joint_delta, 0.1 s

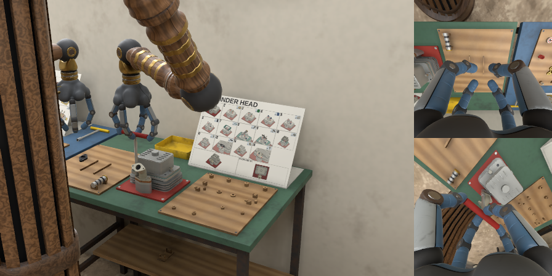R joints -9 37 -74 90 36 -100 157, 401 257 214, 0 0 -100, 34 -94 0, 103, tips 0 -61 178, 15 -1 178, 0 61 178, -13 0 178. L joints -49 -49 60 121 41 -91 -24, 312 530 190, 0 0 -100, -91 42 0, 42, tips 0 31 179, 31 0 179, 0 -30 179, -31 0 179. Torso joints 662. Base. Camera -438 -1083 807, 61 70 -36, 75 -66 0

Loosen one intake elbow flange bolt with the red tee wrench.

R507521470500523512384485t501529491i464499473m501459486r532499476 L500500500500500500500501t500500500i500499500 B500500500
